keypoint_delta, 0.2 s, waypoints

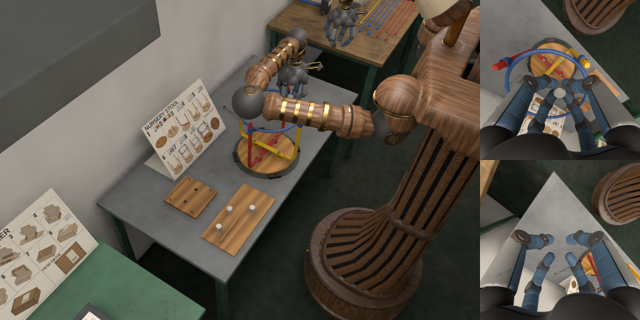R 482 1190 1808, 0 100 0, -57 0 -82, 40, tips 0 -30 179, 30 0 179, 0 30 179, -30 0 179. L 222 1194 1394, 1 100 -1, 81 -1 -59, 17, tips 0 18 178, 18 0 178, 0 -19 179, -18 0 178. Base. Camera 1579, 1 75 66, 100 -1 0

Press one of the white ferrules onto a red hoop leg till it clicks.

R500500500502500503497500496t500500500i500500500m500500500r500500500 L499501552487500513511499495t500467476i456498463m497547461r544504463 B500500500
